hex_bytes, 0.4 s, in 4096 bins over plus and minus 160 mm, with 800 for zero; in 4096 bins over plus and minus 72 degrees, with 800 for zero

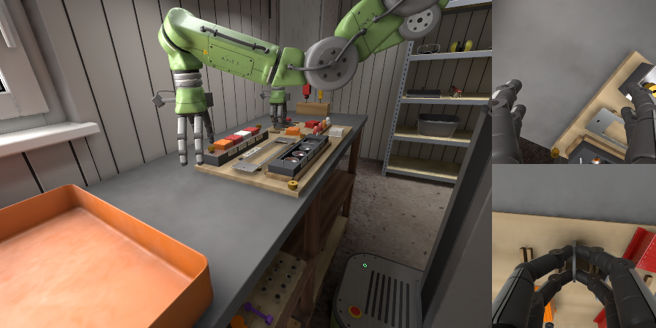R 139 256 1047, 0 100 0, 46 0 89, 0, tips 18 -7 146, 18 8 146, -18 7 146, -18 -7 146. L -130 185 534, 0 100 0, 3 0 100, 126, tips 18 74 147, 18 -74 147, -18 -74 147, -18 74 147. Base. Camera 1152, -2 40 92, 100 6 0

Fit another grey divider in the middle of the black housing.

7FD7F678A800800800FF3800800800800800800800800800800800800800800800800800800000800800800800800800800800800800800800800800800
